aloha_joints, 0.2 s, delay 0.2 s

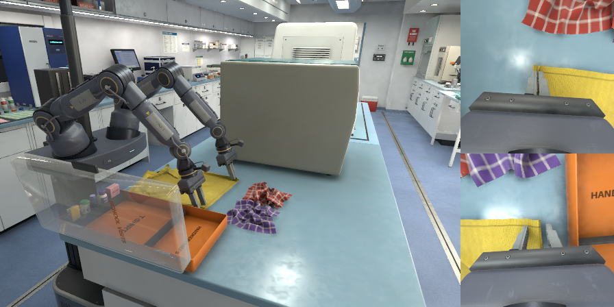R joints -12 67 -6 79 -46 23 49, 619 -97 19, 34 0 -94, -2 -100 -1, 36. L joints -21 71 -38 76 34 23 -25, 644 181 26, 34 1 -94, -5 -100 -2, 2. Torso joints 596. Base. Camera 1077 -946 579, -35 87 -34, 93 38 2
[-0.359, 1.244, -0.668, 1.323, 0.602, 0.404, -0.436, 0.02, -0.201, 1.170, -0.109, 1.387, -0.804, 0.396, 0.856, 0.33, 0.596, 0.000, 0.000, 0.000]

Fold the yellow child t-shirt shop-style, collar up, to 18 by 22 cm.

[-0.358, 1.244, -0.668, 1.323, 0.602, 0.404, -0.436, 0.01, -0.200, 1.170, -0.107, 1.386, -0.802, 0.398, 0.854, 0.30, 0.596, 0.000, 0.000, 0.000]
